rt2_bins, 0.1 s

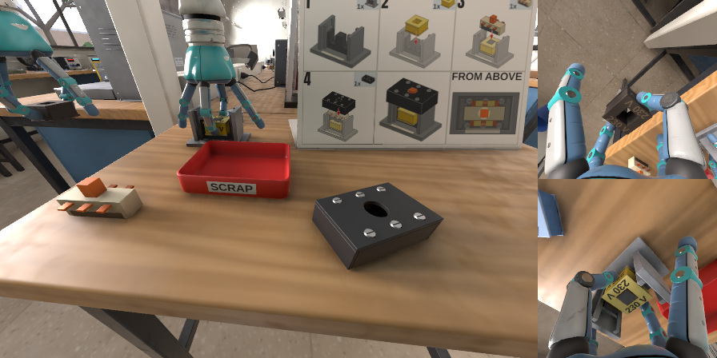R 535 4 35, 0 0 -100, -95 30 1, 39, tips 0 -26 123, 84 0 118, 0 27 123, -75 0 122. L 562 282 72, 0 1 -100, 95 -30 0, 38, tips 0 26 123, 75 0 122, 0 -26 123, -75 0 122. Base. Head -12 34. Camera 165 -18 148, 81 -17 -57, -21 -98 0

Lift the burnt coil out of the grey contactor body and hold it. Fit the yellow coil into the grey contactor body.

0 128 128 130 128 128 128 170 128 127 128 128 128 128 128 129 128 128 128 128 128 128 128 128 128 128 207 128 128 128 128 128 128 128 128 128 128 128 128 128 128 128 128 128
